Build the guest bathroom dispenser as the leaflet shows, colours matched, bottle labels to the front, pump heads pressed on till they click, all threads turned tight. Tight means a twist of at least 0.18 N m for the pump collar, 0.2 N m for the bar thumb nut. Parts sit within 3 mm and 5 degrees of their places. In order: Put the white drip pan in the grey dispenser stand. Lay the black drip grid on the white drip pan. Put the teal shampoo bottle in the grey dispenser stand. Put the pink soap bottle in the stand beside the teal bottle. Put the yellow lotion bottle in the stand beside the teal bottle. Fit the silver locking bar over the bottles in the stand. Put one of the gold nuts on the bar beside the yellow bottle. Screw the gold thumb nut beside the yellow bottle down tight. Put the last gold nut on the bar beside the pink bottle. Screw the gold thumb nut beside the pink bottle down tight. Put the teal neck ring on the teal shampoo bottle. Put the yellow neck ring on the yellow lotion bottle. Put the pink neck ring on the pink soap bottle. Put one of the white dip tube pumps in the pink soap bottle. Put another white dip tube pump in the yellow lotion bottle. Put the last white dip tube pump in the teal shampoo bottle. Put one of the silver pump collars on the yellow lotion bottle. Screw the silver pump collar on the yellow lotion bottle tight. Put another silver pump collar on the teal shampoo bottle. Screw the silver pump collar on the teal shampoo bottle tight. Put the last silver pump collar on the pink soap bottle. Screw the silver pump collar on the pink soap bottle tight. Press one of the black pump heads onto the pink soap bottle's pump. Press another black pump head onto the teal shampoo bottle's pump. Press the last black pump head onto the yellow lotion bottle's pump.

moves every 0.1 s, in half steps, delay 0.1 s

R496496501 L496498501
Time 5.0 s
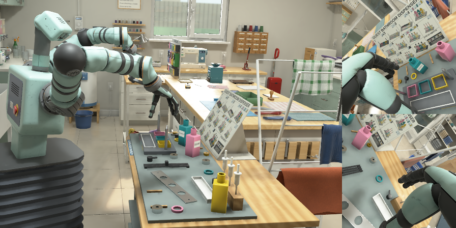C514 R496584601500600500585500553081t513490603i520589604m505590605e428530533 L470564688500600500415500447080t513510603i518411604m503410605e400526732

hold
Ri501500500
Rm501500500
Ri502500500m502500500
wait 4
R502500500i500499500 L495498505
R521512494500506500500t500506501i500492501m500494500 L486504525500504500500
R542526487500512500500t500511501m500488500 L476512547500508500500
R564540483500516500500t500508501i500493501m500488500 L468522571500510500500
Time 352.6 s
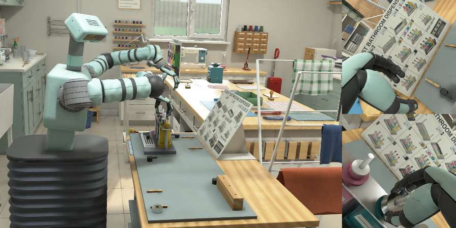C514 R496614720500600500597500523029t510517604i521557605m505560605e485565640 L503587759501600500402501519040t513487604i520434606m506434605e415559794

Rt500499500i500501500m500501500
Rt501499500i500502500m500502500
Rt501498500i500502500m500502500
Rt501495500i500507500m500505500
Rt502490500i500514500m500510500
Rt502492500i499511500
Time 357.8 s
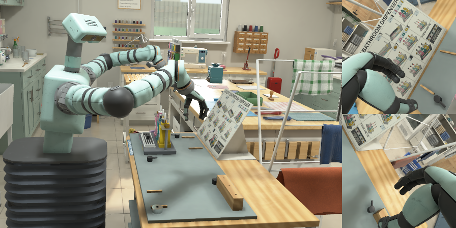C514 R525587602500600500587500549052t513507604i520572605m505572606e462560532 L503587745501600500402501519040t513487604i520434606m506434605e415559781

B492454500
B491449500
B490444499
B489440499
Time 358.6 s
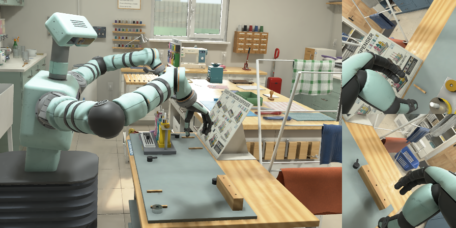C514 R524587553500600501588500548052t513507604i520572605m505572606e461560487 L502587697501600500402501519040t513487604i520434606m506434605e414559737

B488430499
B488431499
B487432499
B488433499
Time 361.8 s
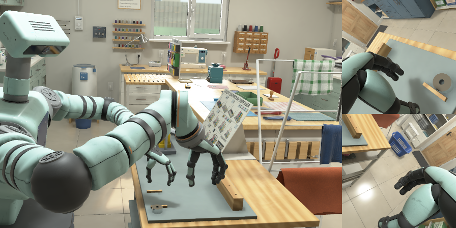C514 R522587462500600501588500548052t513507604i520572605m505572606e458560393 L496632555500600500401500512052t513493604i520428606m506429605e441587628

L492542455
L496534474
L497528492
L496516501
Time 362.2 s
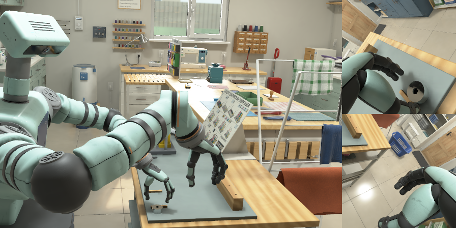C514 R522587462500600501588500548052t513507604i520572605m505572606e458560392 L495641547500600500401500511052t513493604i520428606m506429605e446597621

hold
hold
hold
L500508498500498498500t500494500i500503500m500505500
L501520496
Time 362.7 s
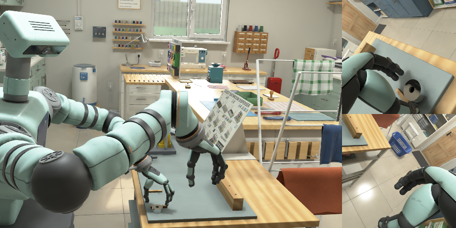C514 R522587462500600501588500548052t513507604i520572605m505572606e458560392 L495643547500600500401500511052t513493604i520428606m506429605e445598620

L500524498m500505500
L498520500t500495500i500503500m500505500
L498510500t500496500i500504500m500505500
Lt500496500i500505500m500505500
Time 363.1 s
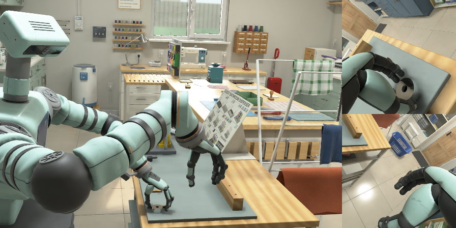C514 R522587462500600501588500548052t513507604i520572605m505572606e458560392 L495648547501600500401501510042t513487605i520431606m506434605e445602619

Lt500496500i500506500m500505500
Lt500496500i500506500m500505500
Lt500496500i500507500m500506500
Lt500501500i500507500m500500499
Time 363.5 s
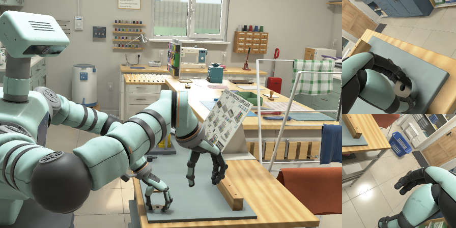C514 R522587462500600501588500548052t513507604i520572605m505572606e458560392 L495649546501600500401501510032t513483605i520438606m506440606e445602619

Lt500497499i500503499m500502499
Lt500490498i499504498m499505498
Lt501482496i499506498m499508498
L498494500t501486498i499505499m500506499
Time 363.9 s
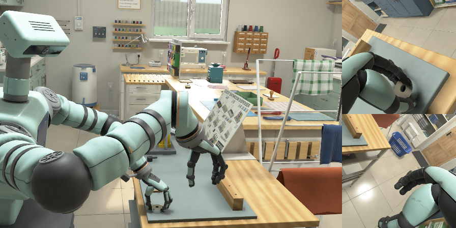C514 R522587462500600501588500548052t513507604i520572605m505572606e458560392 L495649546501600500401501510030t513484604i520441606m506441605e444602619

L498478500
L498462500t501488498i499506499m500506498
L498448500
L498434500
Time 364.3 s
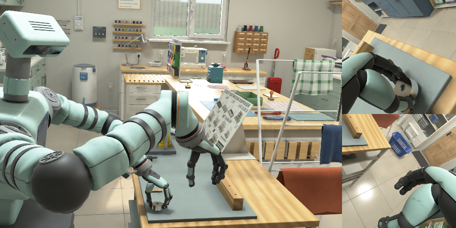C514 R522587462500600501588500548052t513507604i520572605m505572606e458560392 L495645546501600500401501511029t513482605i520440606m506441606e445600620

L496420501
L496410501t501488497i500507498
L498406500t501486496i500508498m500507497
L498406500t501484496m500508497
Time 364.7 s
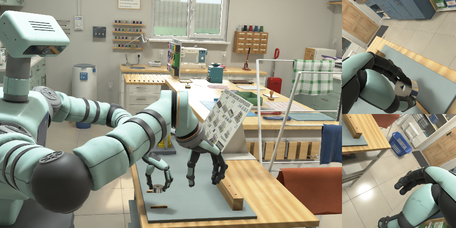C514 R522587462500600501588500548052t513507604i520572605m505572606e458560392 L495628546501600500401501510029t513482605i520440605m505441605e449590621

L498406500t501483496i499508498
L498410500
L498428502
L498448502
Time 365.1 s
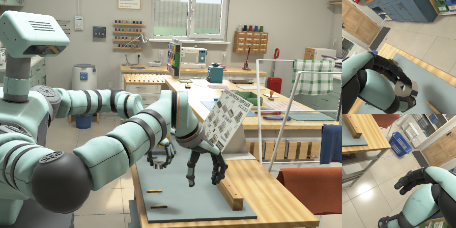C514 R522587462500600501588500548052t513507604i520572605m505572606e458560392 L495608546501600500401501510028t513482604i520441605m505442605e452575621

L496472501
hold
L498496502
hold
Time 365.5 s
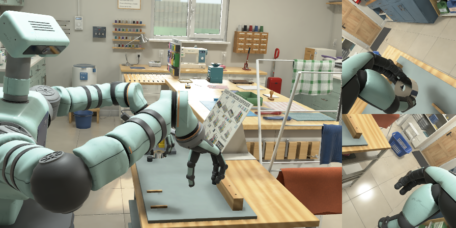C514 R522587462500600501588500548052t513507604i520572605m505572606e458560392 L495601546501600500401501510028t513482604i520441605m505442605e452570621

hold
B500503500
B501510500
B502517500
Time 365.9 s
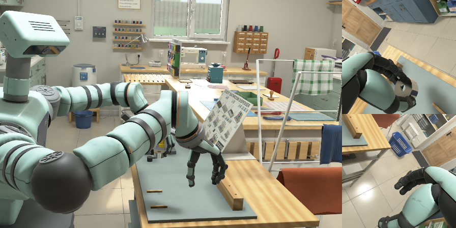C514 R522587462500600501588500548052t513507604i520572605m505572606e458560393 L495601547501600500401501510028t513482604i520441605m505442605e452570621

L498498511498500500500 B502524500
B502532500
L497498505 B503539501
B504544501
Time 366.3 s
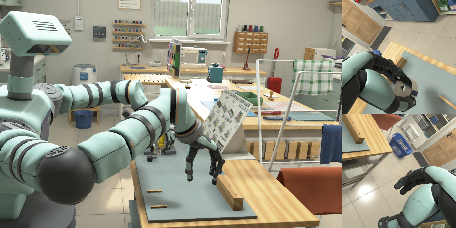C514 R521587475500600501588500548052t513507604i520572605m505572606e458560408 L494601559500600500401500510028t513482604i520441605m505442605e450570637

B505549500
B505554500
B505559501
B505563501
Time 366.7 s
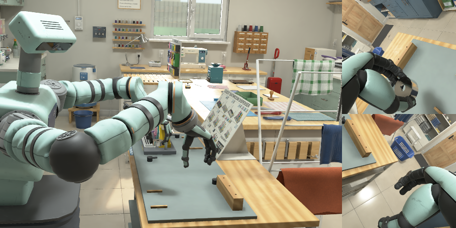C514 R520587494500600501588500548052t513507604i520572605m505572606e456560425 L493601579500600500401500510028t513482604i520441605m505442605e450570653

B506566500
B506568500
B506569501
B506570501
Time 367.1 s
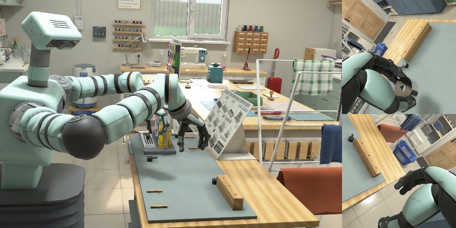C514 R518587524500600501588500548052t513507604i520572605m505572606e455560454 L491601608501600500401501510028t513482604i520441605m505442605e448570683

B506570501
B506570501
B506568500
B506566500
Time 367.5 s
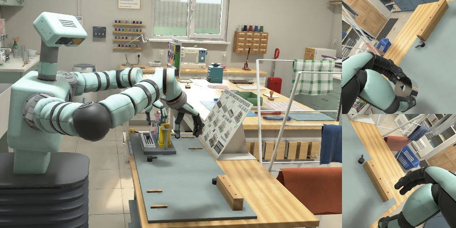C514 R516587559500600501588500548052t513507604i520572605m505572606e452560493 L488601644501600500400501510028t513482604i520441605m505442605e445570721

B506563501
B505558501
B505554500
B505549500
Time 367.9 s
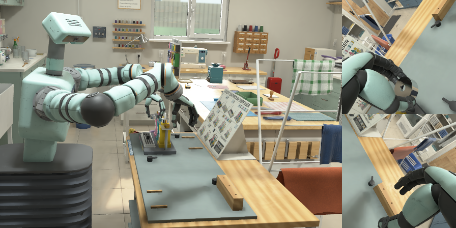C514 R514587587500600500587500549052t513507604i520572605m505572606e451560520 L487602672501600499400501510028t513482604i520441605m505442605e443570748

B504544501
B503538501
B503531500
B502524500
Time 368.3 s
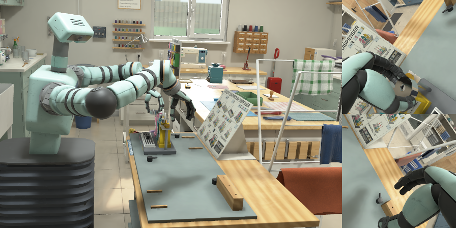C514 R513587604500600500587500549052t513507604i520572605m505572606e450560534 L486602689501600499400501510028t513482604i520441605m505442605e442570762

B501518500
B501510500
hold
hold
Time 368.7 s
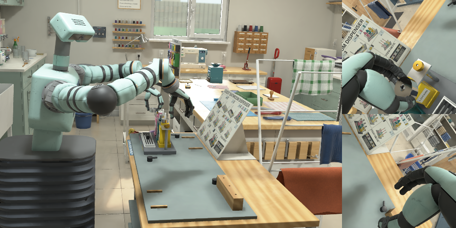C514 R512587613500600500587500549052t513507604i520572605m505572606e449560542 L485601697501600499400501510028t513482604i520441605m505442605e441570770

hold
hold
hold
L503496526500492500500
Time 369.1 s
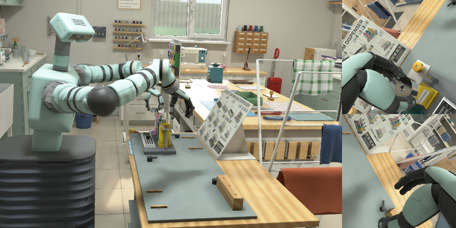C514 R513587611500600501587500549052t513507604i520572605m505572606e450560542 L485601696500600500400501510028t513482604i520441605m505442605e441570770

L509492549500484500500
L512490569500478502500
L516488582502472502500
L518488590502468502500
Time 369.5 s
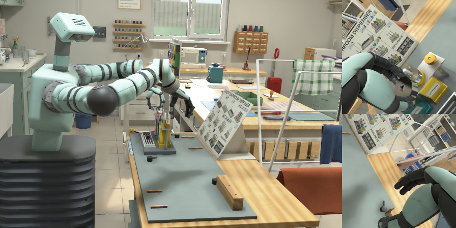C514 R513587612500600501587500549052t513507604i520572605m505572606e450560542 L487600706500600500400500499028t513482604i520441605m505442605e436568775

L518488592502468502500
L520488590504470499500
L519490586504470499500
L515492575502474502500
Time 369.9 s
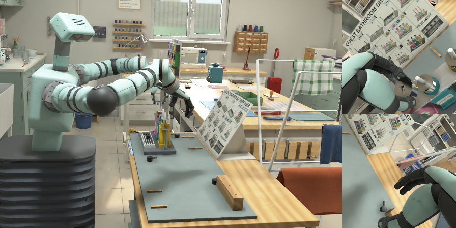C514 R513587612500600501587500549052t513507604i520572605m505572606e450560542 L492598728499600501404499473028t513482604i520441605m505442605e426564782

L510496559502480502500
L506508533502488500500
L502518512
L498514502
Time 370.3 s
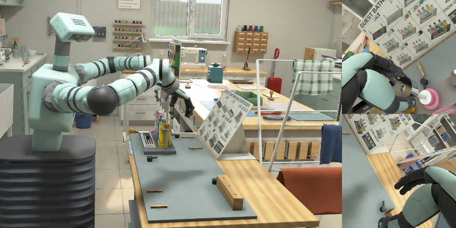C514 R513587612500600501587500549052t513507604i520572605m505572606e450560542 L494599739498600502408498461028t513482604i520441605m505442605e423563784

hold
hold
hold
L496506499e506514497
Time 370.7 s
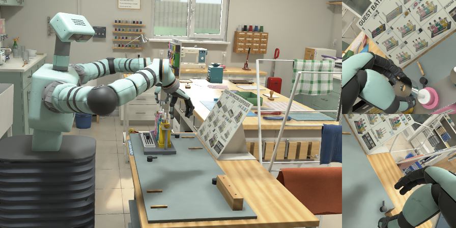C514 R513587612500600501587500549052t513507604i520572605m505572606e450560542 L494601739498600502408499461028t513482604i520441605m505442605e423564784

L493516497500498498500
L493518497
L495516497
L496512499
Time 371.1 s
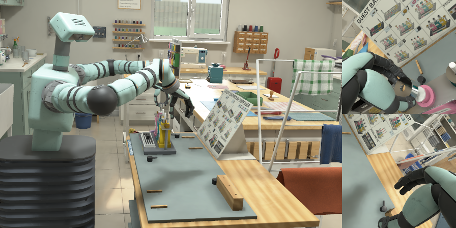C514 R513587612500600501587500549052t513507604i520572605m505572606e450560542 L493605739499600502408500460028t513482604i520441605m505442605e423567784

L496508501
L498506500
L498506500
hold
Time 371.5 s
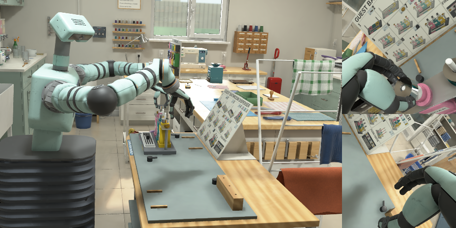C514 R513587612500600501587500549052t513507604i520572605m505572606e450560542 L493607738499600502408500460028t513482604i520441605m505442605e422568785

hold
L498496498
hold
L498500500
L498510500
L498518500500500498500
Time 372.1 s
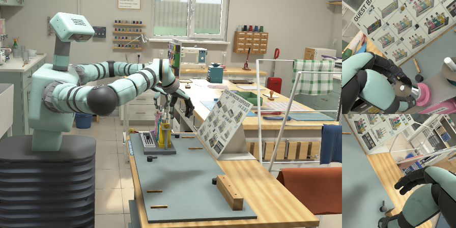C514 R513587612500600501587500549052t513507604i520572605m505572606e450560542 L493608738499600502408500460028t513482604i520441605m505442605e422569785

L498518500
L498514500
L498510500
L498508500500506500500
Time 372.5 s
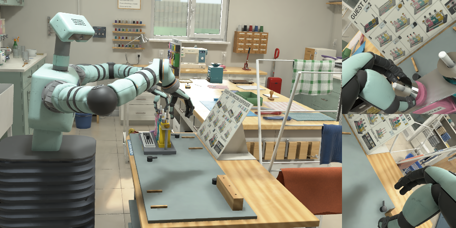C514 R513587612500600501587500549052t513507604i520572605m505572606e450560542 L493612738499600502408500460028t513482604i520441605m505442605e422571785

L498504500500532500500
L498500500500560500500
L496500501500574500500
L498500500500576500500
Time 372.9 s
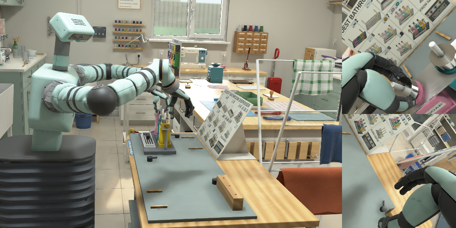C514 R512587612500600501587500549052t513507604i520572605m505572606e450560542 L493613738500600503401500490028t513482604i520441605m505442605e418573787

L498500502500576500500
L498500500500572498500
L498500500500544498500
L498500500500516500500
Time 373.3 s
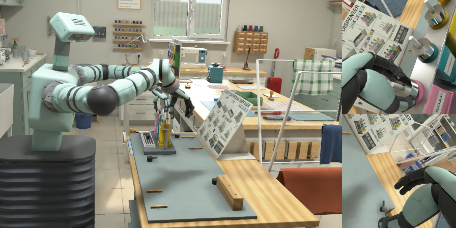C514 R513587612500600501587500549052t513507604i520572605m505572606e450560542 L493613738501600503409500541028t513482604i520441605m505442605e412574789

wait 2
Lt501487497i498506499m500506498
Lt500496500i499502500m500502500
Lt500501500i500499500m500499500
Lt500501500i501499500m500499500
Lt500502500i501498500m500498500
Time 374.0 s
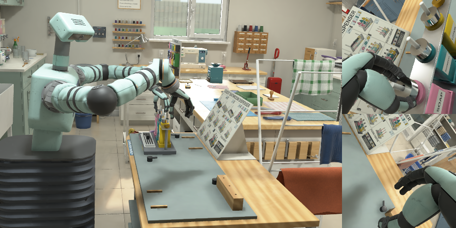C514 R513587612500600501587500549052t513507604i520572605m505572606e450560542 L493613738501600503410500544031t513484605i520440605m505441605e412575789

L498498500t500502500i500498500m500498500
Lt500505500i500494500m500493500
Lt500509500i500490500m500489500
Lt500507500
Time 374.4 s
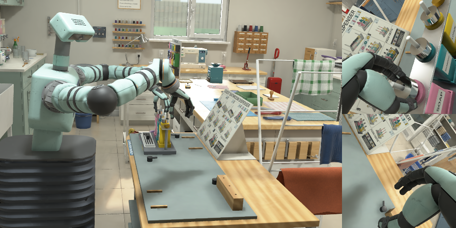C514 R513587612500600501587500549052t513507604i520572605m505572606e450560542 L494613738501600503410500544038t513487605i520436605m505436605e412575789

hold
hold
hold
hold
L500500498496500501500
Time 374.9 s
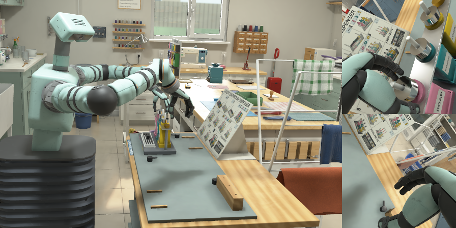C514 R513587612500600501587500549052t513507604i520572605m505572606e450560542 L494613738501600503410500544051t513493605i520429605m505429605e412575789

L504502497494498501500
L517500505496492501500
L531498515498484500500
L534496510500482500500
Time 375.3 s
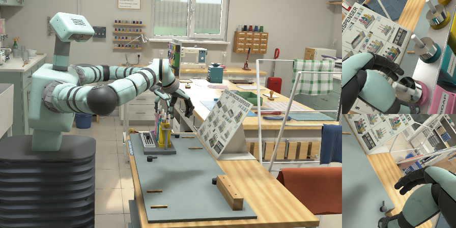C514 R512587612500600501587500549052t513507604i520572605m505572606e450560542 L496614739500600500408500540051t513493605i520429605m505429605e413576789

L531496503502482500500
L527498493500480500500t500498500
L524496486500480498500
L514496477502482498500t503494500
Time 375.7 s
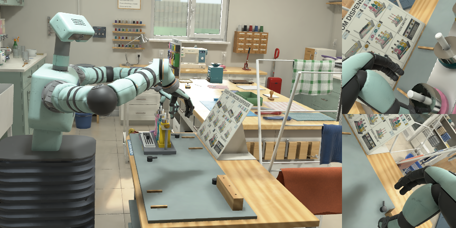C514 R512587612500600500587500549052t513507604i520572605m505572606e450560542 L504614740500600500403500525055t509496604i520429605m505429605e420577786

L506496475502480498500
L495496472500480498500t508496501
L483496473500480500500t510500501
L472498479500480500500t511505501
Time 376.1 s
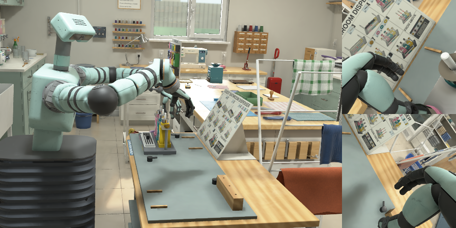C514 R513587612500600500587500549052t513507604i520572605m505572606e450560542 L505614736500600500401500513044t508486604i520429605m505429605e423577784

L468498491500480498500t508508500
L467498506500480500500t504509500
L469498518500482500500t500509500
L478498524500482500500t496504500
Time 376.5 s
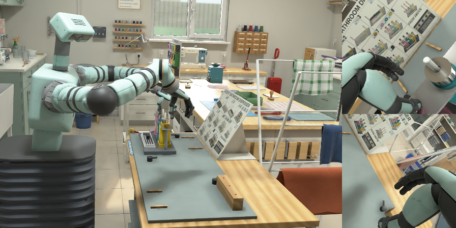C514 R512587612500600501587500549052t513507604i520572605m505572606e449560542 L499614734501600500400501498050t518492604i520429605m505429605e421575785

L485498529500482500500t495500500
L493498530500482500500t494499500
L502496532500480500500t495497500
L511496530500480500500t494496500
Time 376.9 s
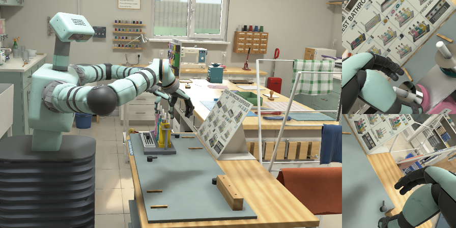C514 R512587612500600501587500549052t513507604i520572605m505572606e450560542 L496614740501600500401501483055t516497604i520429605m505429605e417573787

L521498525500482500500
L525498514500482500500t498494500
L527498503500482500500
L523496492500482500500t503495500
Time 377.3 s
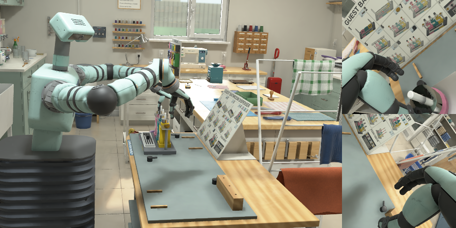C514 R513587612500600501587500549052t513507604i520572605m505572606e450560542 L501614745501600500405500469052t508494604i520429605m505429605e420573786

L515496483502482500500
L507496472t506499501
L498496466500496500500t507502501
L486498466t508506501
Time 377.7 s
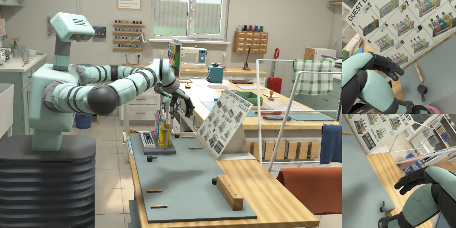C514 R513587612500600500587500549052t513507604i520572605m505572606e450560542 L505614742500600500408500460043t508484604i520429605m505429605e426574783

L474498470t507510501
L466498482t504513500
L463498496t500513500
L468498512t497510499
